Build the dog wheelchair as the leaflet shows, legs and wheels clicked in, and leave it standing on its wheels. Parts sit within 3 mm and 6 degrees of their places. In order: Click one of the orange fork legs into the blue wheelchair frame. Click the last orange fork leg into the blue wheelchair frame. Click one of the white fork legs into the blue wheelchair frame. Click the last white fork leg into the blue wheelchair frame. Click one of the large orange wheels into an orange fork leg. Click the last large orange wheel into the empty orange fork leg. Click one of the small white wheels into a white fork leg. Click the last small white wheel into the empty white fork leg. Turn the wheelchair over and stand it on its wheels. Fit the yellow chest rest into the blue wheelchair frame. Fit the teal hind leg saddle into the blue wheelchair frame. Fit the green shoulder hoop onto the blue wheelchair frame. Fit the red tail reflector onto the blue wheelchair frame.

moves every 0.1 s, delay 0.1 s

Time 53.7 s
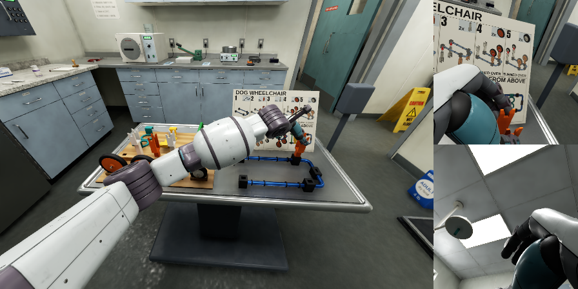C536 R648553326422486561517401499050t522523653i530593655m506593655e615642234 L592596390572569497493503400029t525466653i535417654m510417653e447590322 E503536

Lt501466488i497519495m499516495
L501517501498500501500t500488497i499506498m500506498e499502499
L501511501499500501500t499500500i499500500m499500500
L501506500t499501500i499500500m499500500
L501500500
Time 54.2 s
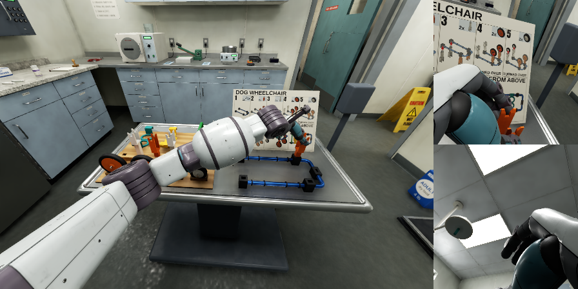C536 R648553326422486561517401499050t522523653i530593655m506593655e615642233 L591596389572569497493503400031t527468653i536416655m510416654e446589322 E503536

L501496499500500500500i500499500m500500499
Lt499501500i500497500m500498500
Lt499506500i500493500m500493500
Lt498508500i499493500m500490501
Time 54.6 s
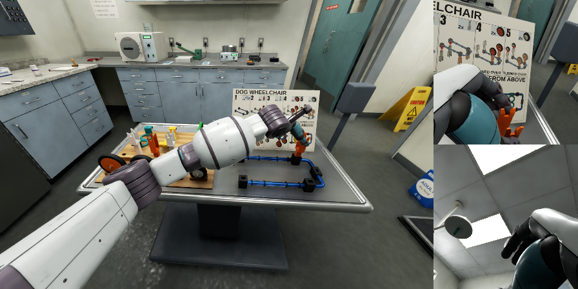C536 R648553326422486561517401499050t522523653i530593655m506593655e615642233 L591596388572569497493502400035t525469653i535414655m509415654e446589321 E503536

Lt497506500i499496500m500493501
Lt498502500m500498500
Lm500502500
L498499500t499501500i500499500m500501500
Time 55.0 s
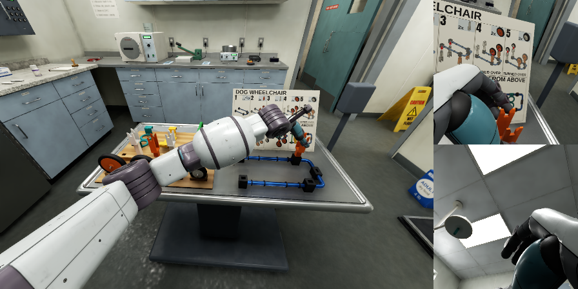C536 R648553326422486561517401499050t522523653i530593655m506593654e615642233 L591596388572569496493502400048t522476653i534408655m509407654e446589321 E503536

L492491501t499502500i500498500m500499500
L483482501
L470476502e473488503
L459475501500500501500e464486503
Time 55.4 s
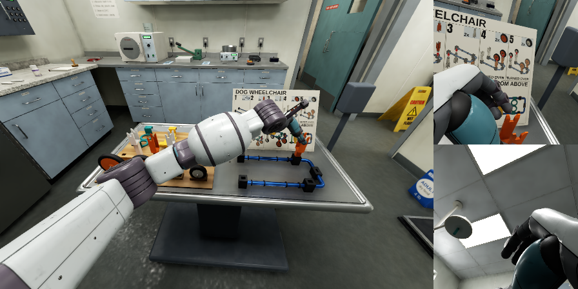C536 R648553326422486561517401499050t522523653i530593655m506593655e615642233 L586591389572569497493502400051t522478653i534406655m509406654e443588322 E503536

L452478501500500502500e459487500
L450483501500500503500e458489497
L450484502500500503500e458488496
L449484501500500503500e458488494
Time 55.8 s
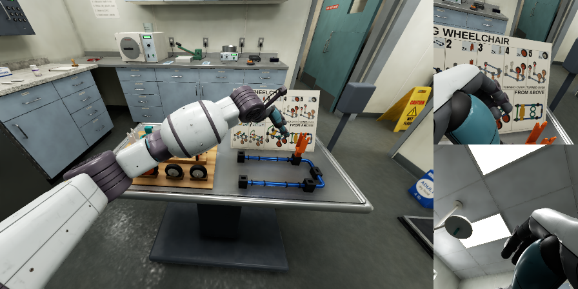C536 R648553326422486561517401499050t522523653i530593655m506593655e615642233 L566582389570572498494503400051t522478653i534406655m509406654e427583322 E503536

L449485501500500503500e459488492
L449486501500500503500e459488490
L448489501499500503500e460490488
L448491501500501503500e461490487
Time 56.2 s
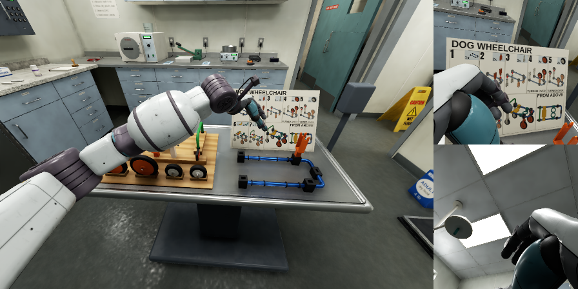C536 R648553326422486561517401499050t522523653i530593655m506593655e615642233 L544576390567574499495503400051t522478653i534406655m509406654e409578318 E503536

L448494501500501503500e460491484
L447496502500500503500e462492483
L447497502500500503500e462493481
L447500501499500503500e463493479
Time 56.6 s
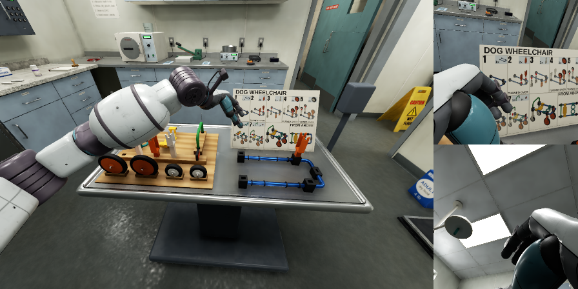C536 R648553326422486561517401499050t522523653i530593655m506593655e615642233 L521573390564577499494503400051t522478653i534406655m509406654e392574311 E503536

L448499501500500503500e465493478
L448499501500500503500e466493477
L448501501500500503500e467493476
L447500501500500502500e468492475
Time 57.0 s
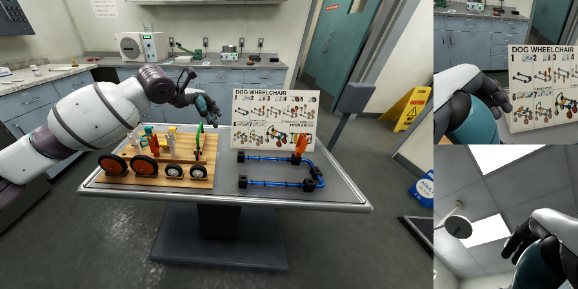C536 R648553326422486561517401499050t522523653i530593655m506593655e615642233 L498574391560580499495503400051t522478653i534406655m509406654e376571302 E503536

L447499501500500502500e470492475
L447499501500499503500e473492475
L448500501500499503500e476492476
L448501501500500503500e476491475
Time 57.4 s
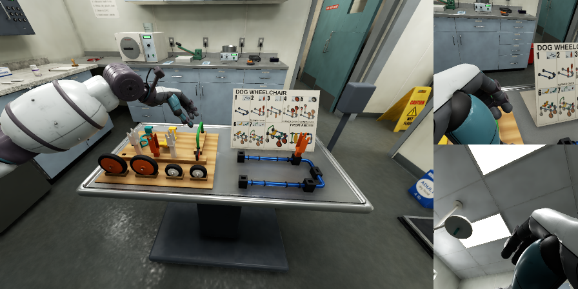C536 R648553326422486561517401499050t522523653i530593655m506593655e615642233 L474573391557582500496504400051t522478653i534406655m509406654e363568291 E503536

L448505502500500503500e478494475
L448507502500500503500e479493475
L449513501500500503500
L451517501500500503500
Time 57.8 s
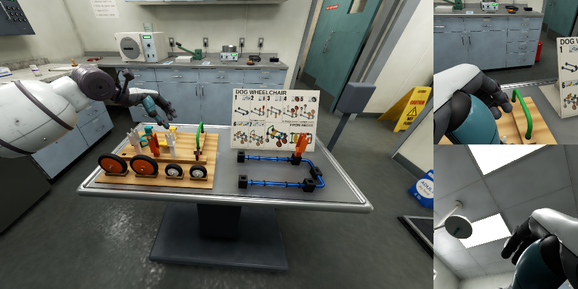C536 R648553326422486561517401499050t522523653i530593655m506593654e615642233 L452576392554584501495504400051t522478653i534406655m509406654e353565279 E503536

L453522501500499502500
L456524501500499502500
L464522501500500502500
L475516500500500502500
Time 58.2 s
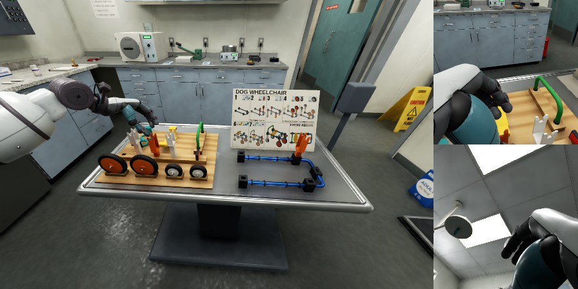C536 R648553326422486561517401499050t522523653i530593655m506593655e615642233 L432585392551586501496504400051t522478653i534406655m509406654e346565269 E503536

L487508500
hold
hold
hold
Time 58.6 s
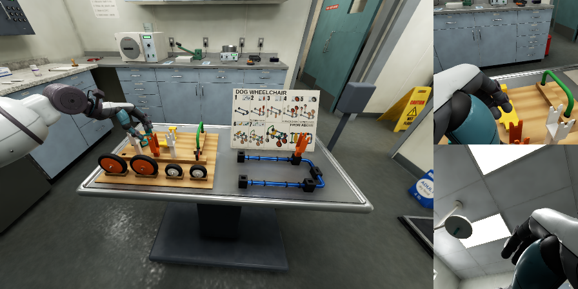C536 R648553326422486561517401499050t522523653i530593655m506593655e615642233 L427588392550587501496504400051t521478653i534406655m509406654e344565265 E503536

L504508500e500499500
L507516500
L509521501
L510521501t500498500i500503500m500502500
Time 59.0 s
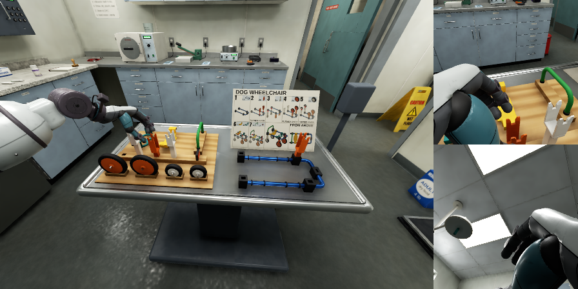C536 R648553326422486561517401499050t522523653i530593655m506593655e615642233 L429593392550587501496504400051t521478653i534406655m509406654e344565266 E503536

L509518500501500500500t500494500i500506500m500505500
L507514500t500491500i500510500m500508500
L504508500t500490500i500506500
Lt500496500i500506500m500505500
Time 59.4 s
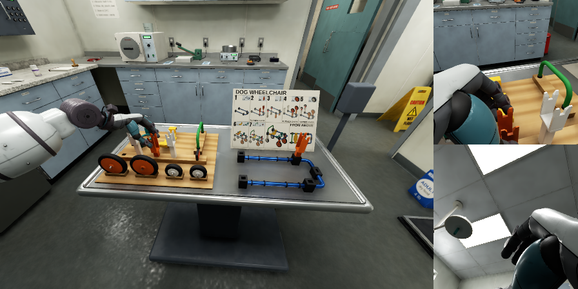C536 R648553326422486561517401499050t522523653i530593655m506593655e615642233 L432600392550587502496504400038t522471653i534413655m509412654e345569266 E503536

Lt500497500m500505500
Lt500499499i499504499m500501499
Lt500493498i499505498m499502499
L500499500t501489497i499506498m499503498
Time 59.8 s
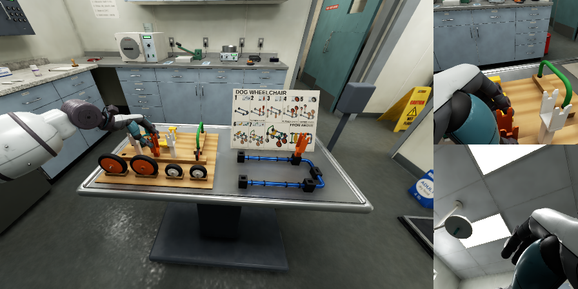C536 R648553326422486561517401499050t522523653i530593655m506593655e615642233 L432600392550587502496505400033t521470653i534417655m509415654e346569266 E503536

L500490500
L501479500t501489498m500504499
L501471500t501490498i499506499
L500466500e500488505
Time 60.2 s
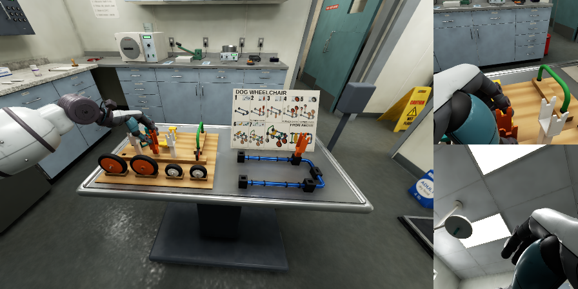C536 R648553326422486561517401499050t522523653i530593655m506593655e615642233 L433594392550587502496505400032t521468653i534417654m509416654e346568267 E503536

L500459500e501487507
L500451500e502486509
L502448499e504484512
L506447499
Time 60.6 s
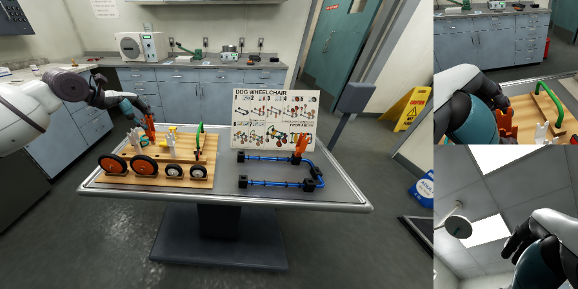C536 R648553326422486561517401499050t522523653i530593655m506593654e615642233 L433575392550587502496505400032t521468653i533417655m509416654e346562269 E503536

L517452496
L528460493499500500500
L539474490
L547486488e513497519
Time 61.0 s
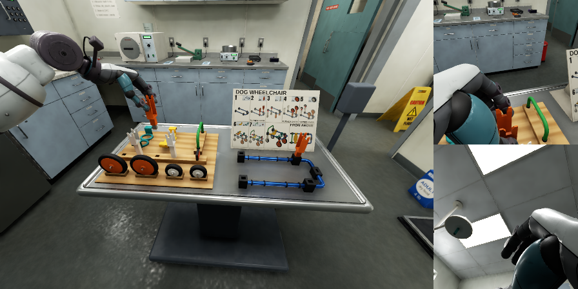C536 R648553326422486561517401499050t522523653i530593655m506593655e615642233 L442556390550587501496504400032t521468653i533417655m509416654e349557276 E503536

L552495487e514497520
L552498486
L552501486
L552500487
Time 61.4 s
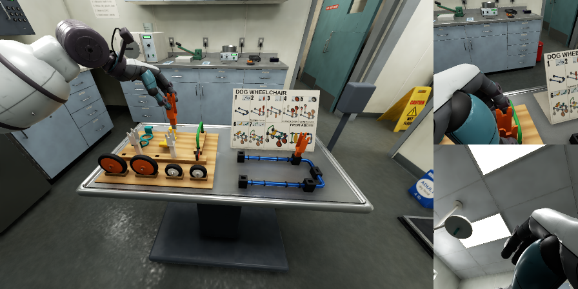C536 R648553326422486561517401499050t522523653i530593655m506593654e615642233 L464554384550587501496504400032t521468653i533417655m509416654e355556285 E503536

L552501487
L552500487e524499525
L551500487e526497525
L551499486e529499526
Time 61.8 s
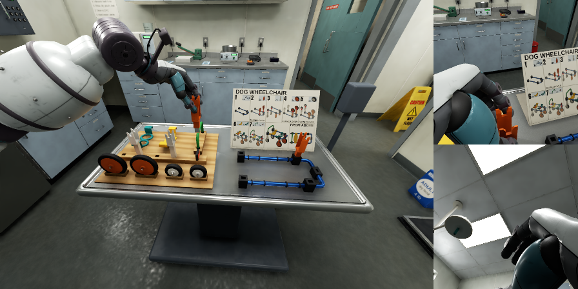C536 R648553326422486561517401499050t522523653i530593655m506593655e615642233 L486554378550587501496504400032t521468653i533417655m509416654e365557296 E503536

L552501486e531500526
L552500486e534499526
L552499486e537498526
L552500486e538498525
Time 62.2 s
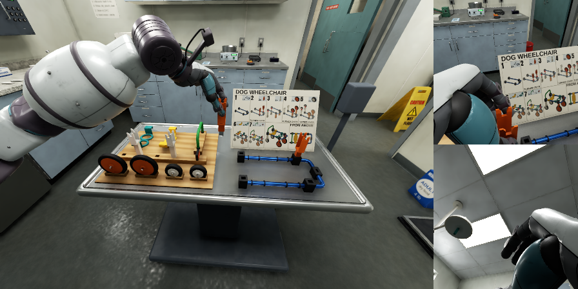C536 R648553326422486561517401499050t522523653i530593655m506593655e615642233 L509554372550587501496504400032t521468653i533417655m509416654e379557307 E503536

L552501487e539497524
L551501487
L551504487
L551508487
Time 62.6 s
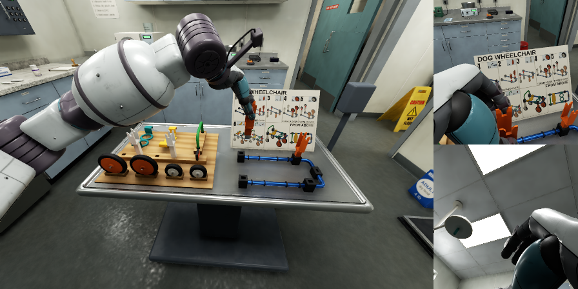C536 R648553326422486561517401499050t522523653i530593655m506593655e615642233 L531555366550586501496504400032t521468653i533417655m509416654e396556318 E503536

L550513487e541502515
L548518487e541503513
L546521487e539508510
L545526488e539512508
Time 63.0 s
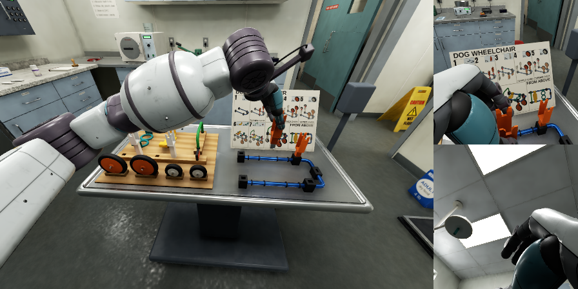C536 R648553326422486561517401499050t522523653i530593655m506593655e615642233 L553561361550587501496504400032t521468653i533417655m509416654e414557325 E503536

L544527488e538513506
L544529488e539514505
L544527488e539511504
L543527488
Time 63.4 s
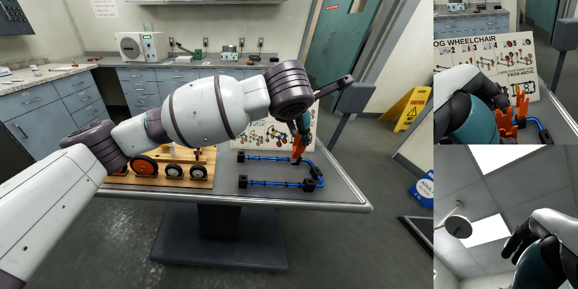C536 R648553326422486561517401499050t522523653i530593655m506593655e615642233 L572573356550587501496504400032t521468653i533417655m509416654e431563327 E503536

L540526490
L535525491
L523523494e520510498
L510522497
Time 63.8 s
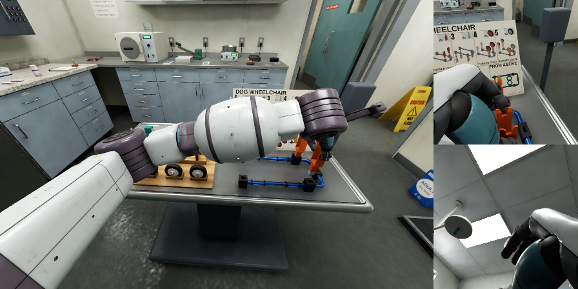C536 R648553326422486561517401499050t522523653i530593655m506593654e615642233 L588584351550587501496504400032t521468653i533417655m509416654e447568328 E503536

L502513499
hold
L500499500
hold
hold
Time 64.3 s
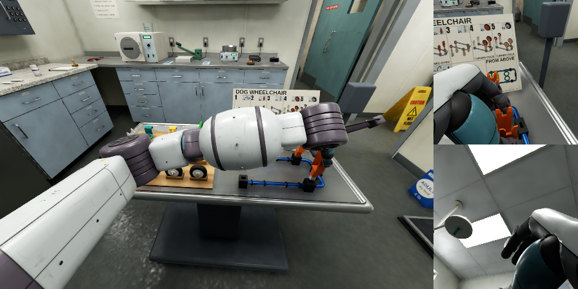C536 R648553326422486561517401499050t522523653i530593655m506593654e615642233 L590589351550586501496504400032t521468653i533417655m509416654e449571327 E503536

L499502500500499500500
L499505499500498500500
L500507499
L500508500
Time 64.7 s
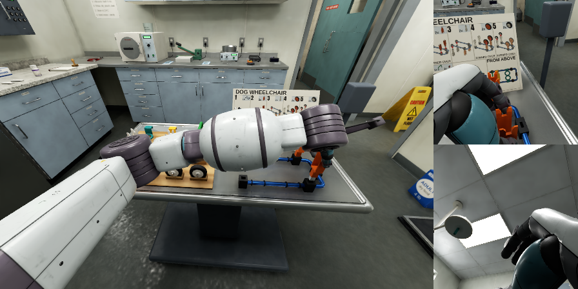C536 R648553326422486561517401499050t522523653i530593655m506593655e615642233 L590590351550586502497504400032t521468653i533417655m509416654e449572327 E503536

L500508500
L500507500
L500504500
hold
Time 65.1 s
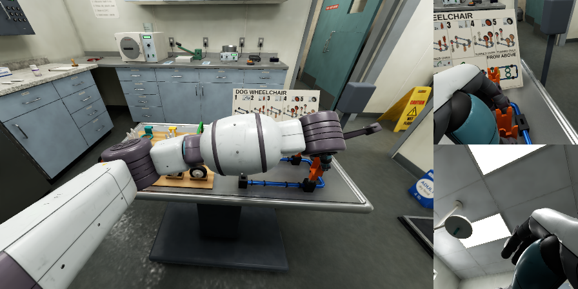C536 R648553326422486561517401499050t522523653i530593655m506593655e615642233 L590593351550586502498504400032t521468653i533417655m509416654e449574326 E503536

hold
L500504500t502485497i499509498m500506498
L500509500t504470491i498516495m499513495e498503499
L500513500t506454481i497525491m499521491e497504499
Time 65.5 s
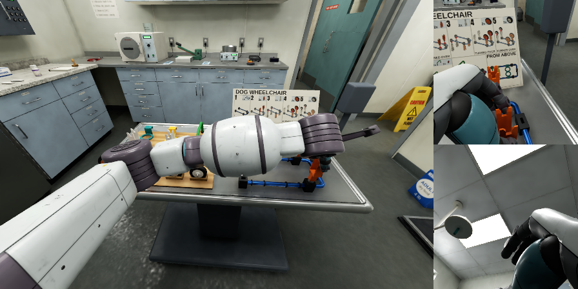C536 R648553326422486561517401499050t522523653i530593655m506593654e615642233 L590595351550586502497504400031t521468653i533417655m509416654e449575326 E503536

L500514500500501500500t506453480i497526491m499522491e497506498
L500518500t506453479i497527491m499523491e496509497
L500523501499501500500t505453479e497513496
L500524501499501501500e498511497
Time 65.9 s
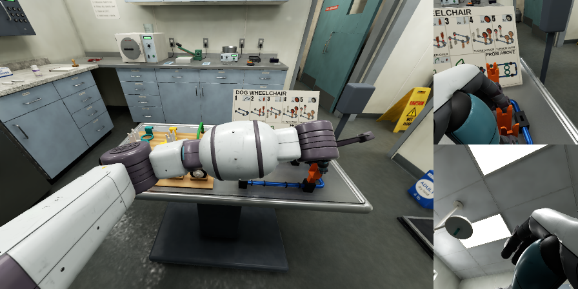C536 R648553326422486561517401499050t522523653i530593655m506593655e615642234 L590597352552586502496505400029t523466652i534417655m510417653e448577326 E503536

hold
hold
L502517501t501475492i498514496m499512496
L501511500499500501500t499500500i500501500m500501500
L501507500t500501500i500499500m500499500
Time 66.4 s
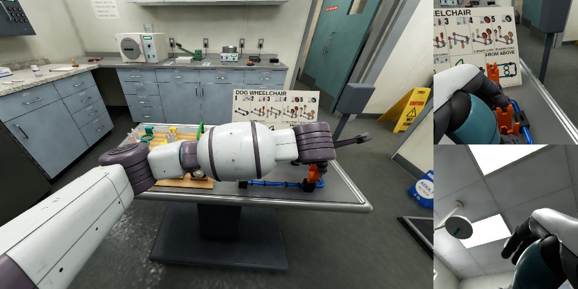C536 R648553326422486561517401499050t522523653i530593655m506593655e615642234 L590597352552585502495506400029t524466652i535416655m510416653e447577326 E503536

L501503500500500500500i500501500m500501500
L501499499i500501500m500501500
L500498499t500499500i499500500m500500499
Lt500502500i500496500m500496500
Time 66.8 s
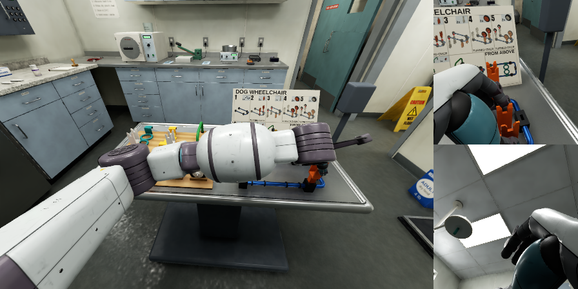C536 R648553326422486561517401499050t522523653i530593655m506593654e615642233 L589598351552585502495506400033t524469653i535415655m510415654e446578325 E503536

Lt499507500i499492499m499491500
Lt498508500i499493499m499491501
Lt498506501i499497500m499496501
Lt498502500m499501500
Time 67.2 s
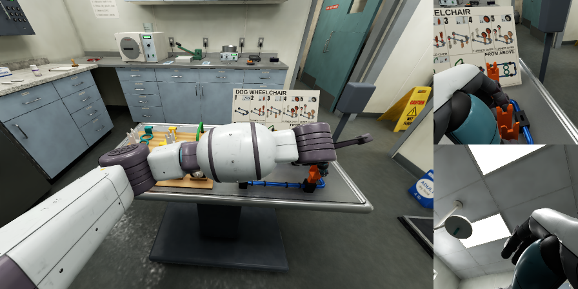C536 R648553326422486561517401499050t522523653i530593655m506593655e615642233 L589597351552585503495506400046t523474653i534408654m510407654e446578325 E503536

L499498500t499502500i500499500m499500500
L494489500i500498500m500499500e495490503
L486479501
L473474504499500499500
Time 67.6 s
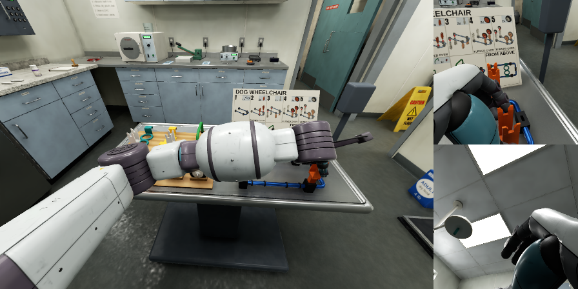C536 R648553326422486561517401499050t522523653i530593655m506593655e615642233 L588596351552585503495506400050t522477653i534407655m509407654e445576326 E503536

L461475507e463491499
L452481511500500498500e453492496
L449486512500500498500e448495493
L448490512499500498500e447497490
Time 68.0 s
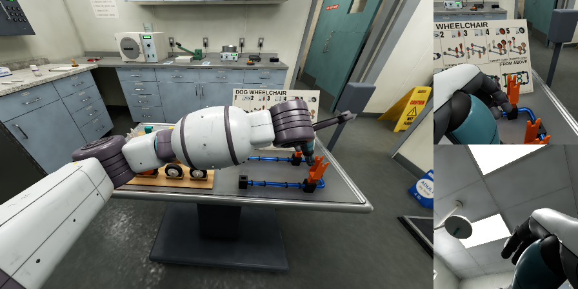C536 R648553326422486561517401499050t522523653i530593655m506593655e615642233 L573585354554584503496506400051t522478653i534406655m509406654e430572325 E503536

L448489512e448497487
L448489512499500498500e449496484
L448490512e450496482
L448491513500500498500e452495480
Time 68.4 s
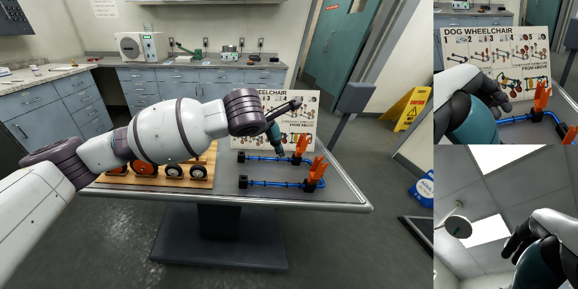C536 R648553326422486561517401499050t522523653i530593655m506593655e615642233 L551580359556583502496505400051t522478653i534406655m509406654e408571320 E503536

L448492513500500498500e452496477
L447494513499500498500e452497474
L447496512499501498500e454496472
L447498513499500498500e455495470
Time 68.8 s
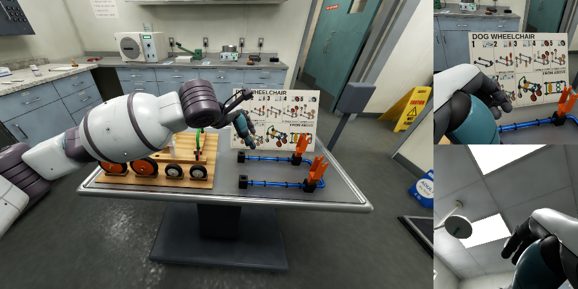C536 R648553326422486561517401499050t522523653i530593655m506593655e615642233 L528577364559581502496505400051t522478653i534406655m509406654e387569310 E503536

L447499513500500498500e459495469
L448500513500500498500e461495468
L448501513499500498500e463496467
L447500513499500498500e466494467
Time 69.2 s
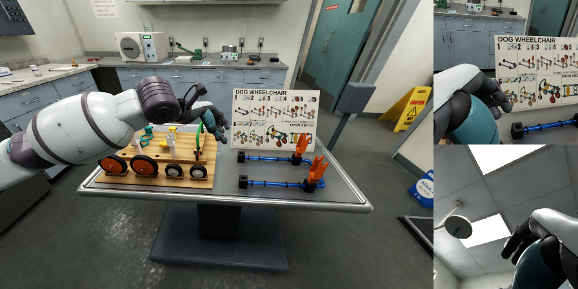C536 R648553326422486561517401499050t522523653i530593655m506593655e615642233 L505576370561579502496505400051t522478653i534406655m509406654e368567297 E503536

L447500513500500498500e469493467
L447500513500500498500e472493468
L447501513500500498500e475493469
L447501512499500498500e477492470
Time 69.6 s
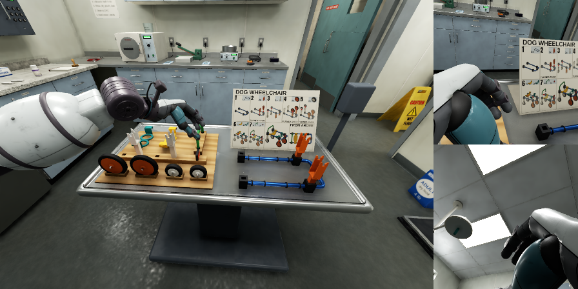C536 R648553326422486561517401499050t522523653i530593655m506593655e615642233 L482576375563578501496505400051t522478653i534406655m509406654e355564282 E503536

L447500513499500498500e480492472
L447500513500500498500e482494473
L447501513500500498500e485494476
L447501512500499498500e487494478
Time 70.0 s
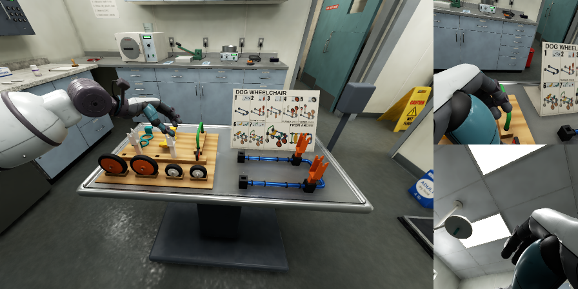C536 R648553326422486561517401499050t522523653i530593655m506593655e615642233 L459576381565576500496504400051t522478653i534406655m509406654e346561270 E503536

L448500513500499498500e489495480
L448501512499500498500e491496483
L447500513499500498500
L447501513500500498500
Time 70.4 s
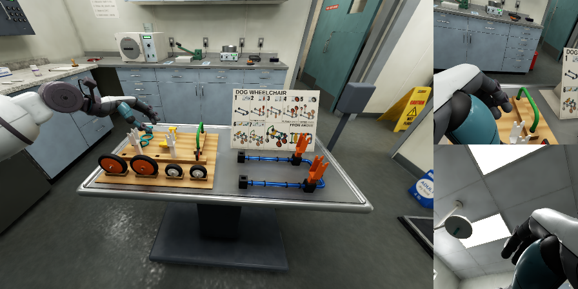C536 R648553326422486561517401499050t522523653i530593655m506593655e615642233 L436577386568574500496504400051t522478653i534406655m509406654e341559261 E503536

L448503513500500498500
L449509512500500498500
L454516511
L469522508500500499500e499503496
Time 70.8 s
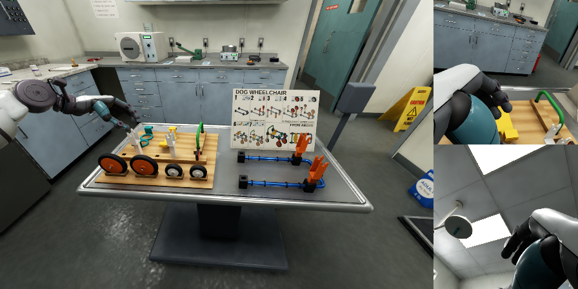C536 R648553326422486561517401499050t522523653i530593655m506593655e615642233 L413578391570571500496503400051t522478653i534406655m509406654e339560257 E503536

L484523504
L494514501
L499505500
hold
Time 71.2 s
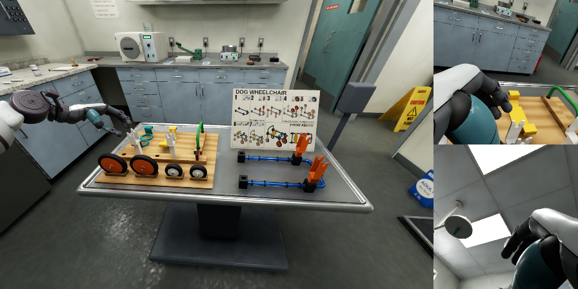C536 R648553326422486561517401499050t522523653i530593655m506593655e615642233 L404586393571570500496503400051t522478653i534406655m509406654e339561256 E503536

hold
L505507500
L510514500
L513518500
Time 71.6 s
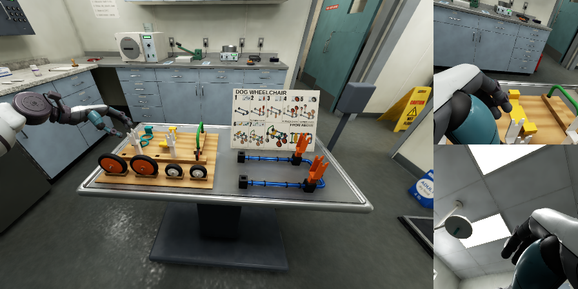C536 R648553326422486561517401499050t522523653i530593655m506593655e615642233 L406588394571571500496503400051t522478653i534406655m509406654e339561257 E503536

L514517500t500498500i500502500m500501500
L513515499t500495500i500506500m500505500
L511512499t500492500i500509500m500508500
L506506500t500490500i500505500m500510500
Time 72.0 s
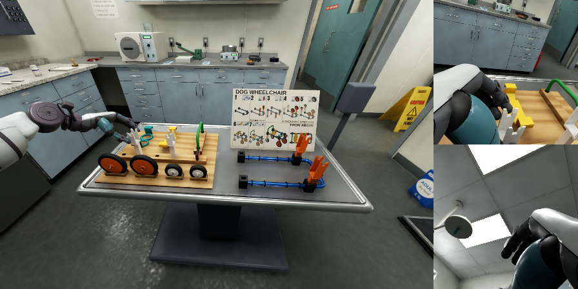C536 R648553326422486561517401499050t522523653i530593655m506593655e615642233 L411595393571571500496503400045t522475653i534409655m509409654e340564257 E503536

Lt500497500i500506500m500505500
Lt500498500i500504500m500504500
Lt499503500i500506500m500499500
Lt499500500i500501500m500501500
